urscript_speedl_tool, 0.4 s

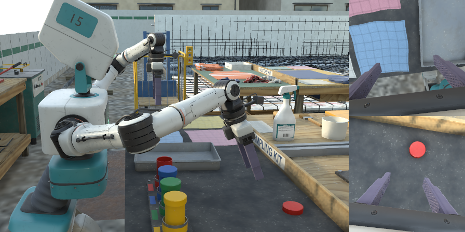R 239 428 1050, 36 93 5, 12 1 -99, 80. L -76 330 1621, 0 100 0, 12 0 -99, 128. Base. Camera 558, 0 24 97, 100 0 0

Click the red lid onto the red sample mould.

speedl(in_tool([0.104, 0.032, 0.099, 0.00, 0.01, 0.00]), a=5) # right
rq_move(96) # right
speedl(in_tool([0.000, 0.000, 0.000, 0.00, 0.00, 0.00]), a=5) # left
rq_move(0) # left
set_base([0.000, 0.000, 0.000])
